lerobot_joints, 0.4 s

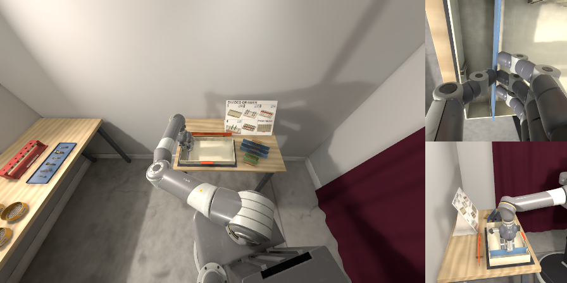R joints -52 104 -86 71 64 98 58, 687 139 69, -4 -12 -99, -29 -95 13, 0, tips 0 -11 175, 30 9 178, 0 9 178, -30 9 178. Torso joints 919. Base. Camera 12 136 977, 59 -17 -79, -28 -96 0
{"j1.pos": -52.3, "j2.pos": 103.9, "j3.pos": -86.1, "j4.pos": 71.5, "j5.pos": 64.5, "j6.pos": 98.3, "j7.pos": 57.6, "grip.pos": 0, "thumb_x.pos": 0.0, "thumb_y.pos": -11.1, "thumb_z.pos": 174.8, "index_x.pos": 30.3, "index_y.pos": 8.9, "index_z.pos": 178.5, "middle_x.pos": 0.0, "middle_y.pos": 8.7, "middle_z.pos": 178.1, "ring_x.pos": -30.3, "ring_y.pos": 9.0, "ring_z.pos": 178.4, "t1.pos": 918.7, "forward.pos": 0.0, "left.pos": 0.0, "turn_left.pos": 0.0}

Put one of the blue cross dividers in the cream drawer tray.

{"j1.pos": -52.1, "j2.pos": 105.0, "j3.pos": -85.7, "j4.pos": 70.6, "j5.pos": 65.9, "j6.pos": 97.1, "j7.pos": 58.6, "grip.pos": 0, "thumb_x.pos": 0.0, "thumb_y.pos": 7.1, "thumb_z.pos": 166.3, "index_x.pos": 30.3, "index_y.pos": -2.2, "index_z.pos": 173.8, "middle_x.pos": 0.0, "middle_y.pos": -1.5, "middle_z.pos": 173.0, "ring_x.pos": -30.3, "ring_y.pos": -2.2, "ring_z.pos": 173.7, "t1.pos": 919.1, "forward.pos": -0.2, "left.pos": 0.0, "turn_left.pos": 0.0}
